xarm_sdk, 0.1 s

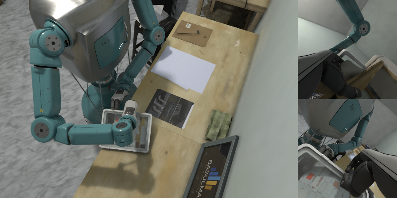R 389 -188 79, -12 27 -96, -37 88 29, 0, tips 18 36 106, 19 53 108, 7 45 62. L 309 -228 6, 41 -80 -43, -20 39 -90, 47, tips 15 -3 125, 15 -87 125, 6 -43 75. Camera 683 -482 942, -27 40 -88, 83 56 -1
right.set_servo_cartesian([389.4, -187.9, 78.5, 163.0, -0.4, -157.1])
right.set_gripper_position(0)
right.move_thumb(18.0, 35.9, 106.5)
right.move_index(18.9, 53.5, 108.3)
right.move_middle(6.6, 45.4, 62.4)
left.set_servo_cartesian([309.3, -228.0, 6.1, -115.8, 0.0, -152.6])
left.set_gripper_position(415)
left.move_thumb(15.5, -3.2, 124.6)
left.move_index(15.3, -86.7, 125.4)
left.move_middle(6.0, -43.3, 74.7)

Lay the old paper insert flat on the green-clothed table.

right.set_servo_cartesian([389.3, -187.9, 78.8, 163.1, -0.4, -157.0])
right.set_gripper_position(1)
right.move_thumb(18.4, 45.9, 100.5)
right.move_index(20.6, 45.1, 103.3)
right.move_middle(6.6, 45.4, 62.3)
left.set_servo_cartesian([310.2, -227.5, 8.2, -115.3, 0.1, -152.6])
left.set_gripper_position(364)
left.move_thumb(15.5, -7.1, 124.6)
left.move_index(15.3, -81.7, 125.3)
left.move_middle(6.0, -43.3, 74.9)
